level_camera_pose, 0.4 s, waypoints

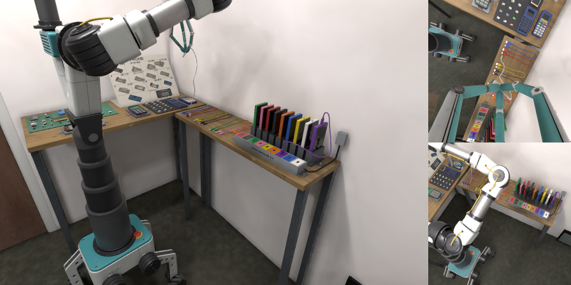R -133 146 1186, 12 99 7, 85 -14 51, 0, tips 0 -5 197, 4 4 199, -6 4 199. Base. Camera 1358, 0 47 88, 100 0 0
R467537547512599507585486551000t500500500i500500500m500500500 B500500500

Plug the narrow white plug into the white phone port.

R473540518511599505590488543013t500513495i481488490m520488490
